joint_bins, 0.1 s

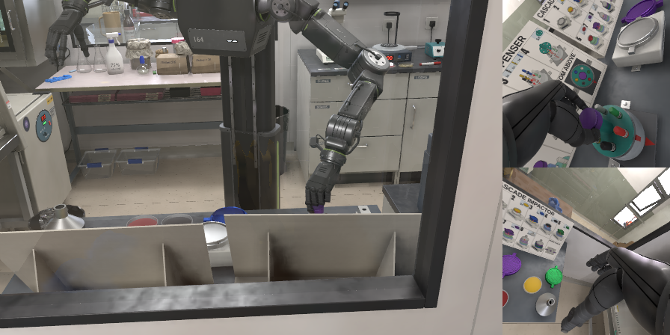R joints 120 55 -109 115 75 -69 64, 530 -202 465, 0 0 -100, 100 0 0, 81, tips 13 -10 103, 18 89 104, 3 90 105, -11 90 102, -24 88 86. L joints -2 57 -13 89 65 -41 -14, 458 422 112, -2 1 -100, -96 27 2, 18, tips 12 -18 104, 12 -60 105, 6 -37 53, -9 -35 47, -18 -35 43. Torso joints 891. Base. Camera 1489 696 718, -83 -36 -42, -39 92 -3

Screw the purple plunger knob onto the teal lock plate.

128 128 128 128 128 128 128 255 128 128 128 128 128 128 128 128 128 128 128 128 128 128 128 148 122 121 106 145 98 75 8 128 128 128 128 128 128 128 128 128 128 128 128 128 128 128 128 128 128 128
